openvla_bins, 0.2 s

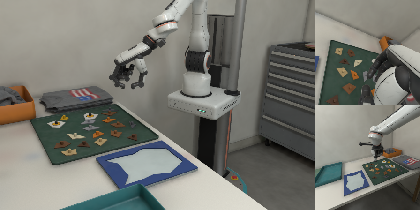R -119 -64 1223, -6 94 34, -100 -4 -6, 8, tips 24 45 154, 25 88 156, 9 61 105, -14 57 94, -31 55 85. Base. Camera 575, 1 -94 -35

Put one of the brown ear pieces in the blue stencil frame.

137 136 120 128 135 132 15 128 128 128 128 128 128 128 128 128 128 128 128 128 128 128 128 128 128
